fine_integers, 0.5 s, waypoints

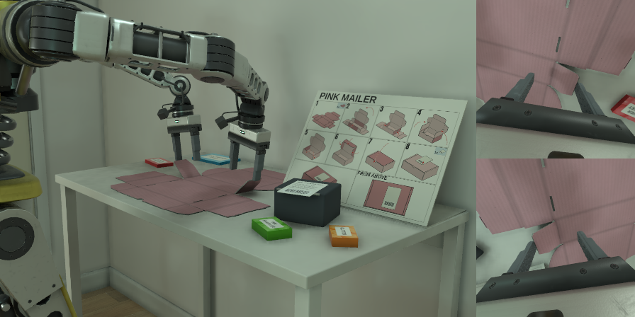R 569 -112 865, -1 16 -99, -4 99 16, 82. L 559 143 863, 1 -16 -99, -4 99 -16, 81. Base. Camera -326 -1181 1172, 62 76 -19, 78 -63 0
56856,-11200,86466,582,-31278,-2520,8166,55940,14329,86332,-681,31296,-2444,8083,0,0,0

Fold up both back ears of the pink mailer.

56635,-6720,87731,631,-30780,-5973,4328,56065,9848,87454,-562,30800,-5913,4358,32,0,7
